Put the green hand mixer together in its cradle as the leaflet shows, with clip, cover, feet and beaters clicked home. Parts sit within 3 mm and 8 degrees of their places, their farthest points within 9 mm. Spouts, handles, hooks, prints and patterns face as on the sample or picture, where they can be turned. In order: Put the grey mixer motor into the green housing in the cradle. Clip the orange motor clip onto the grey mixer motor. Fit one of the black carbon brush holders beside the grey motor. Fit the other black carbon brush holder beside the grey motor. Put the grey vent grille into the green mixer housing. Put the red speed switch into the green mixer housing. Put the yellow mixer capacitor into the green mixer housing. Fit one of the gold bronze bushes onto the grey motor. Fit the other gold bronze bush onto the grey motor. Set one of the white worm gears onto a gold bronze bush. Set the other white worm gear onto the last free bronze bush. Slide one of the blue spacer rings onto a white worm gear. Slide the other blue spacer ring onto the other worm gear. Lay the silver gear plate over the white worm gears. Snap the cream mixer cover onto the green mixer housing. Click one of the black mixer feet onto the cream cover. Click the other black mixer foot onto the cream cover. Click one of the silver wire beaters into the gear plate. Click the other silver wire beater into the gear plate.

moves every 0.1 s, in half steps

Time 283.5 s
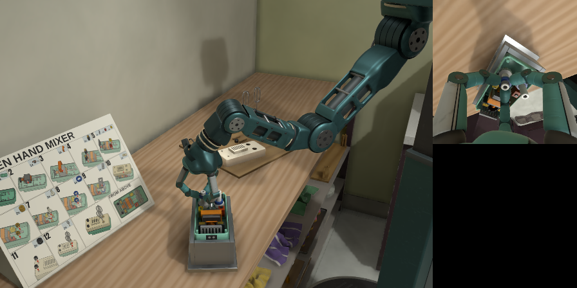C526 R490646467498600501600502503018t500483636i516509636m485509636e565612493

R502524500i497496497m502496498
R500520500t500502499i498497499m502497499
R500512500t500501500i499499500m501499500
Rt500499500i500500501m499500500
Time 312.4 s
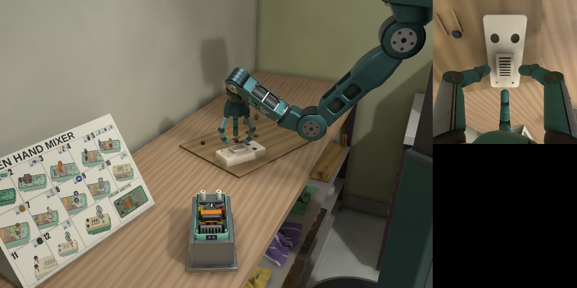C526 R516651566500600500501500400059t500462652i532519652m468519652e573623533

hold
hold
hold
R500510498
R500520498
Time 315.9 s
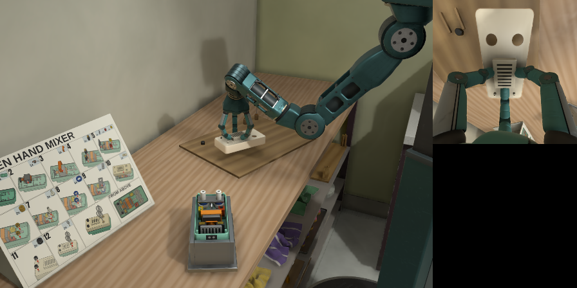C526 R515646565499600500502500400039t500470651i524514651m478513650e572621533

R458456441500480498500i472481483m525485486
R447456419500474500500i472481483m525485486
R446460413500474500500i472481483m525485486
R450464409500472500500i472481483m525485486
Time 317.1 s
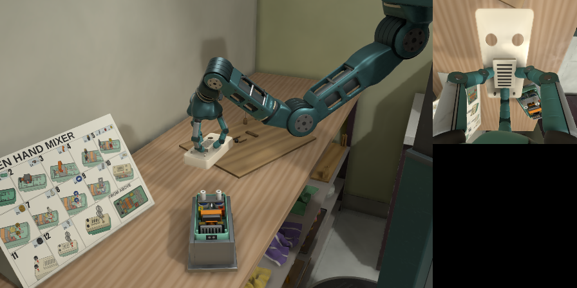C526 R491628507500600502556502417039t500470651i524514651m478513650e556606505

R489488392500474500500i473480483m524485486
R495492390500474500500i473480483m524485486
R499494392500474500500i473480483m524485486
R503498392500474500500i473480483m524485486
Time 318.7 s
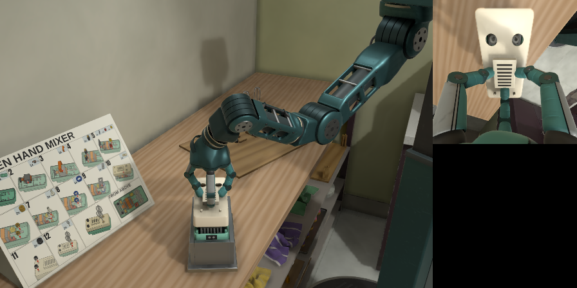C526 R496633450500600502588502452039t500470651i524514651m478513650e563598476

Ri473479482m524485486
R500500502i473479482m524485486
R500508502498500500500i473479482m523485487
R500516502496500500500i473478482m523486487
R500522502i473478482m523486487
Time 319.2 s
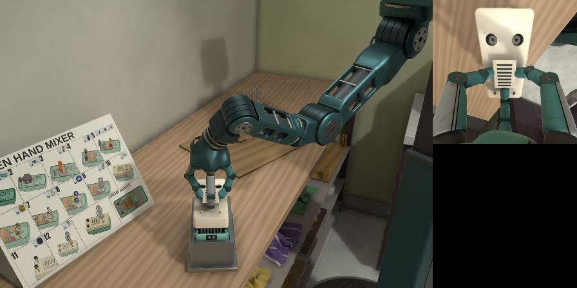C526 R496635450499600501588501452039t500470651i524514651m478513650e563599477

R500522500i473478482m523486487
Ri473478482m523486487
Ri473478482m523486487
Ri473478482m523486487
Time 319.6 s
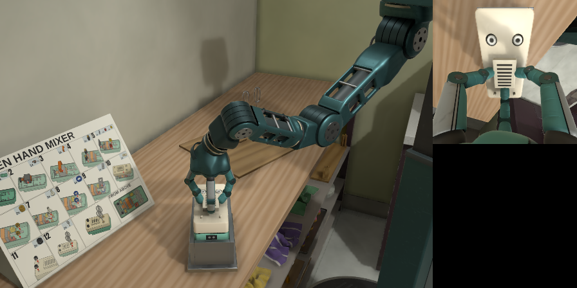C526 R496638450500600501588501452039t500470651i524514651m478513650e563600478

Ri473478482m523486487
Rt501525489i473478482m523486487
R500500500i473478482m523486487
R500504500i473478482m523486487
R502512500i473478482
R500518502i473478482m523486488
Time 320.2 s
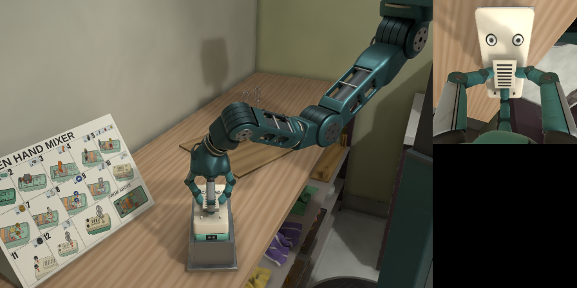C526 R496639450499600501588501452039t500470651i524514651m478513650e563600478

R500524502i473478482m522486488
R500532502i474478483m522486487
R500540502t501523489i474478483m522486487
R500542500i472484484m526485484
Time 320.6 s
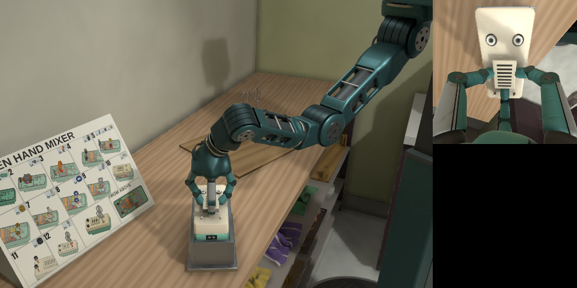C526 R496639450498600500588502452039t500470651i524514649m478513650e564601478

hold
hold
R500528500
R500516502
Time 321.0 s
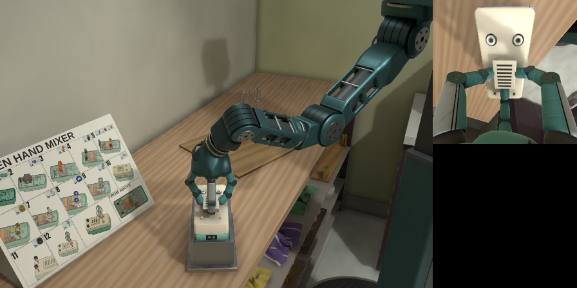C526 R496639450498600501588502452039t500470650i524514649m478513649e564600477

R498504502
R500494502
R500492502
R500492502
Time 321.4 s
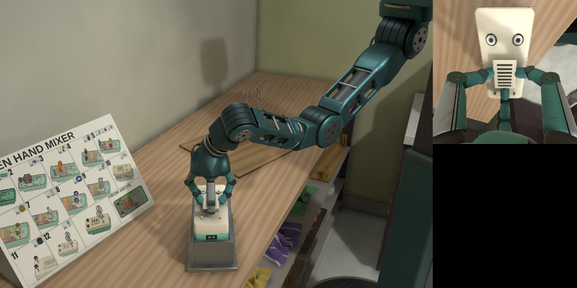C526 R496639450500600501588501452039t500470650i525514650m478513649e564601478

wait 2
R500496500
R500500500t500518494i478487489m520489490
Rt500506498i492495497m507496497
Rt500499500i500500501m499500500
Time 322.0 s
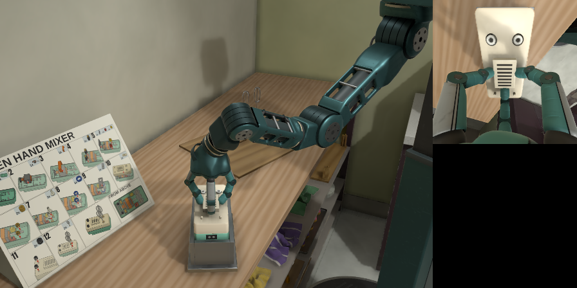C526 R496639451499600501588501452040t500470651i525514650m478513650e564601478

Ri501501500
Rt500499500i501501500m499501500
Rt500498500i501501500m499501500
Rt500497500i501501500m498501500
hold
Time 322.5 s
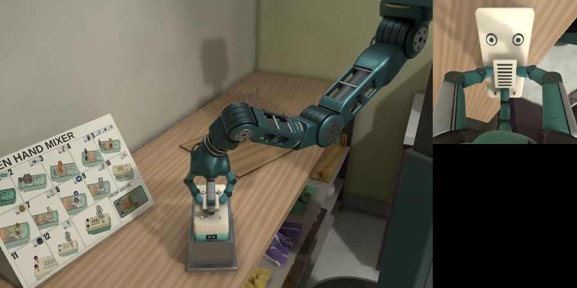C526 R496639450499600501588501452047t500466651i528516651m475515650e563600478

Rt500500499i501501499
Rt500501500m499501500
Rt500499501i502501501m496502501
Rt500498502i503502502m495503502
Rt500497502i503502502m495503502
Ri503502501m495503501
Rt500499500i503502501m495503501
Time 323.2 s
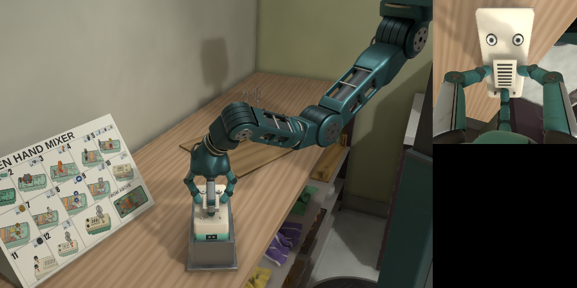C526 R496639451499600501588501452054t500463653i530518652m470517652e563600478

R500500500
R500492500i503502501
R500480500m497502501
R498468506i501500500m499500500
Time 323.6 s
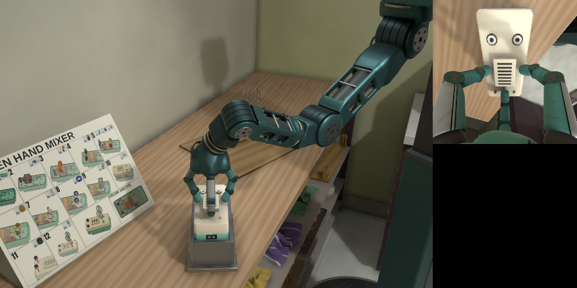C526 R496637451500600501588501452059t500463652i533519653m466519652e563600477

R499466518500504500500t500502500i497498500m502499500
R495478554500514500500t500508500i492495500m508496500
R492490591502524500500t500511500i489494500m510494500
R495498613502530500500t500511500i489494500m510494500
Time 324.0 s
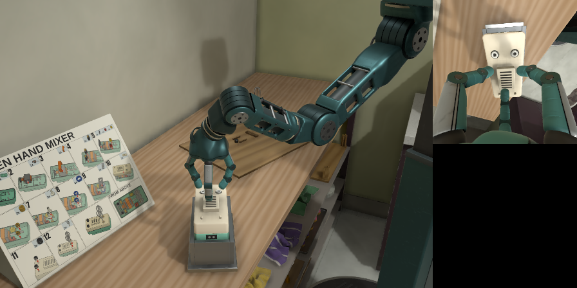C526 R495632461499600501583501444046t500470652i527516653m472516653e562601482

R501500614500532500500t500504500i496498500m505497500
R507504614500532500500t500507497i490494496m510494496
R509504614500532500500t500502500i498499500m502499500
R511504614500532500500t500501500i497498499m503498499
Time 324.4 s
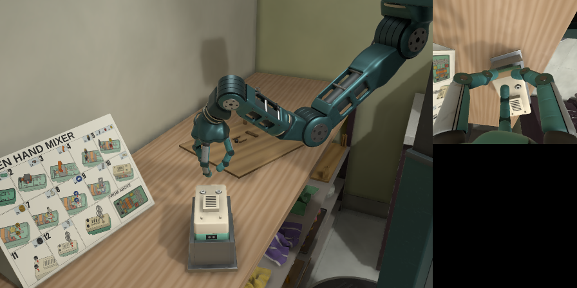C526 R496632485499600501568501427026t500478651i518510651m481511651e561608493

R509506612500534500500t500509497i488493494m512493495
R507510612500536498500t500500501i500500501m500500501
R505510612500538498500t500503499i496498499m504498499
R503510612500538500500t500510496i488493494m512493494
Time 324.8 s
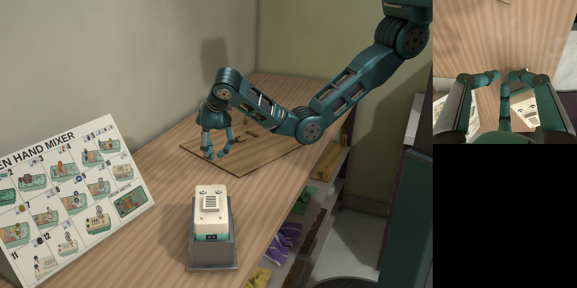C526 R497634508500600500547500412020t500480651i515508651m484509651e561611505

R503512612500538500500t500498501i504502502m497502502
R505514610502538500500
R509516610502538500500
R513516607500538500500
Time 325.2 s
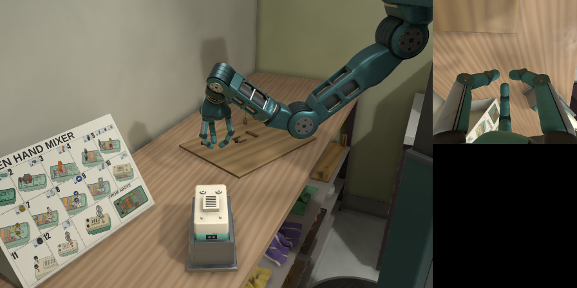C526 R498636528500600500524500403021t500480652i515509651m484509652e560612516

R517516607500538500500
R521516607500538500500
R525518607500538500500
R525520605500536500500
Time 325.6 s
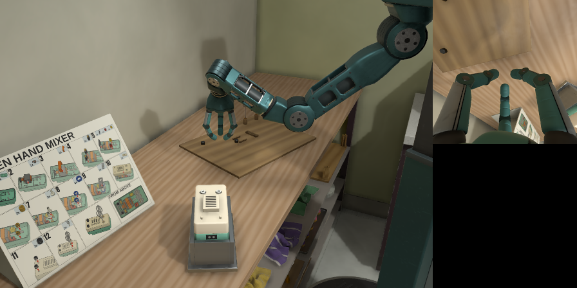C526 R503641553499600499493499400026t500478652i518510652m482511652e560612528

R525522605502536500500
R527522604502538500500
R529524606502538500500
R531524606500538500500
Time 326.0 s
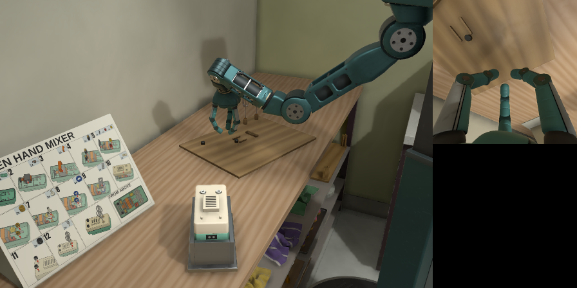C526 R508645575500600500467500406026t500478652i518510652m482511652e561610539

R535528604500538500500
R538530598500536500500
R540532588502532500500
R530534558502522500500
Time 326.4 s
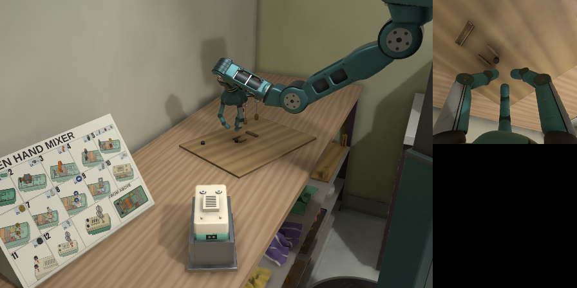C526 R516652596500600500444500417026t500478652i518510652m482511652e563607551

R514534527502510500500
R504532506
R500528498500500500500
R500518498
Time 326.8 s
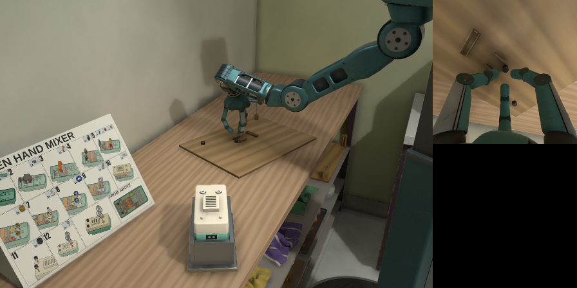C526 R518658599500600500440500420026t500478652i518510652m482511652e564607552

hold
hold
hold
R500508498
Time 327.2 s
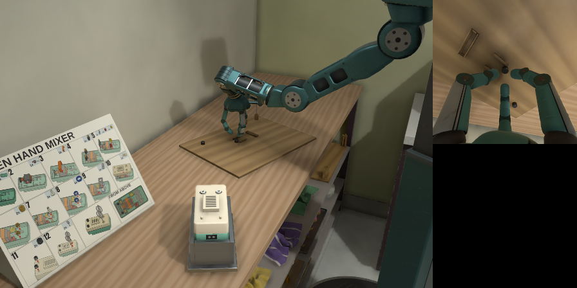C526 R518659599500600500440500420026t500478652i518510652m482511652e564607552

R498518498
R498528500
R498528502
R500526500
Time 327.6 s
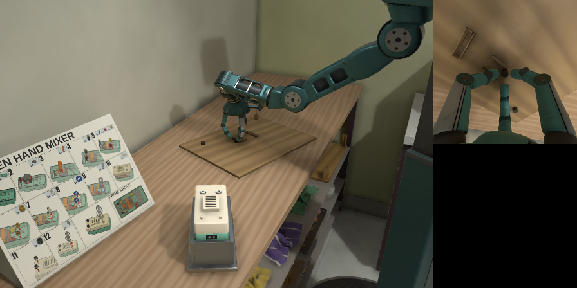C526 R518663599500600500440500420026t500478652i518510652m482511652e564607552

R500522500
hold
R500504500
hold
Rt500504500i496498500m504497500
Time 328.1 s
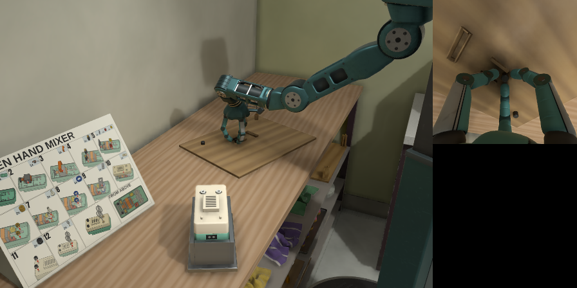C526 R518667599500600500440500420026t500478652i518510652m482511652e564607552

hold
Rt500504500i496497500m505497500
Rt500504500i495497500m505497500
Rt500504500m505497500
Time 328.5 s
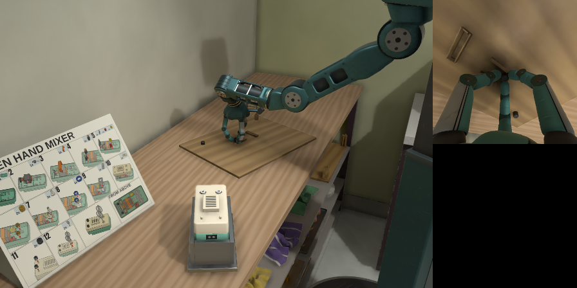C526 R518667599500600500440500420015t500483652i514508653m487508653e564607552

Rt500504500i495497500m505497500
Rt500501499i497498498m503498498
Rt500504497i493496495m507496495
Rt500508496i489494493m511494493
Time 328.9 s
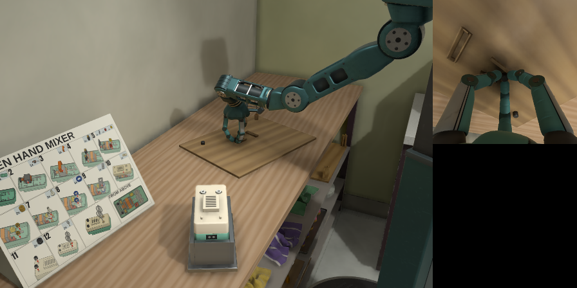C526 R518667599500600500440500420012t500484652i512507653m488507653e564607552

Rt500509496
R500492500
R500480500
R500470500
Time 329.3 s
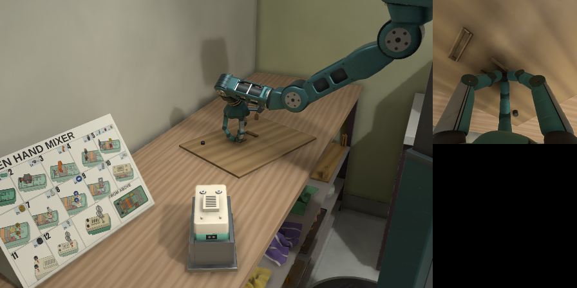C526 R518665599500600500440500420011t500485652i512507652m489507652e564607552

R500466500
R500472500
hold
hold
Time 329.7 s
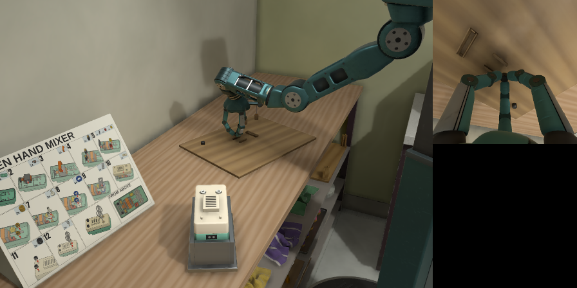C526 R518660599500600500440500420011t500485652i512507652m489507652e564607552

hold
R500488500
R500476500
R498468496500498500500
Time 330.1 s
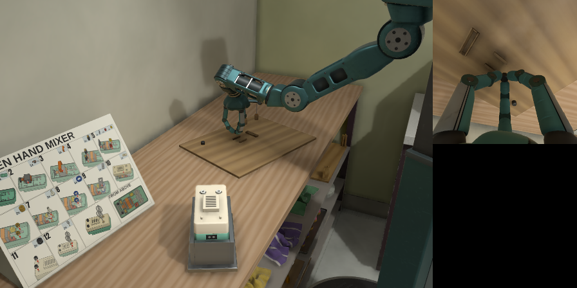C526 R518657599500600500440500420011t500485652i512507652m489507652e564607552

R493464486500494500500
R477462457500484500500
R463464426500474500500
R460468404500468498500
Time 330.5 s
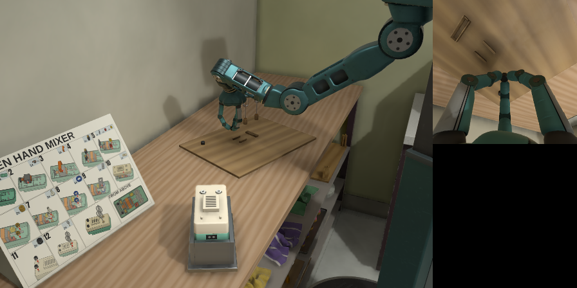C526 R512649589500600500451500413011t500485652i512507652m489507652e562608548

R461470398500464498500
R465474396500464500500
R467476396498464500500
R469476396498464500500
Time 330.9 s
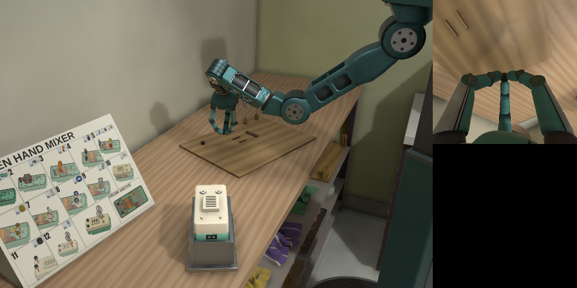C526 R506645570500600500473500404011t500485652i512507652m489507652e560610536

R471476394498464500500
R473478394500464500500
R475478391500464500500
R475480391500462500500
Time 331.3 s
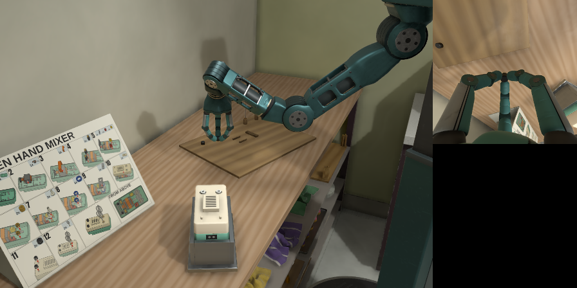C526 R499639544500600500502500400011t500485652i512507652m489507652e559611524

R477480393498462500500
R479482393498464500500
R481482391498464500500
R483484389500464500500
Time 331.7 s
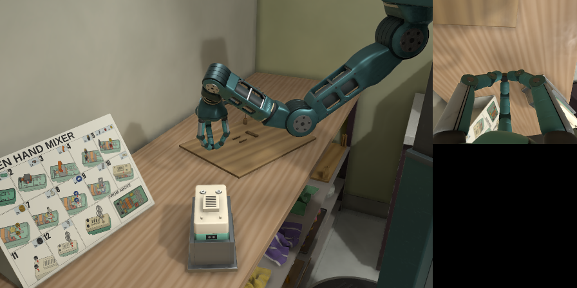C526 R495635522500600500528500404011t500485652i512507652m489507652e558610513

R483486389500466502500
R485486389500466500500i491494495m510493494
R487486389498466500500
R485488391498466500500
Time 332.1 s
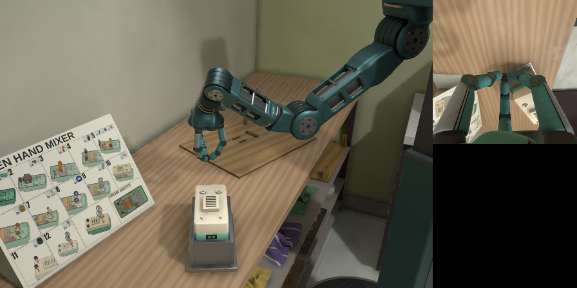C526 R492633498500600500551500414011t500485652i512507652m489507652e557606501

R485490391500468502500
R485492389500470502500i491494495m510493494
R485492389500470502500i491494495m510493494
R487492389500470500500i491493495m510493494
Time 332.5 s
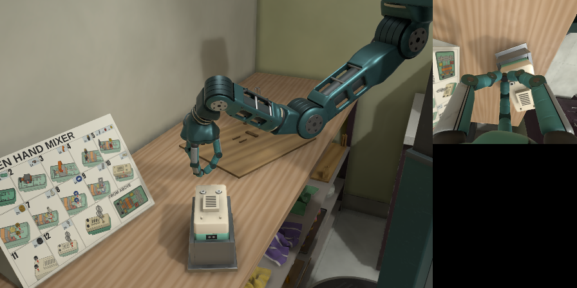C526 R489631475500600501569501428011t500485652i512507652m489507652e557600489

R491494386500472500500i491493495m510493494
R495496388500472502500i491493495m510493494
R501496390498472502500i491493495m510493494
R511496389496474500500i491493495m510493494
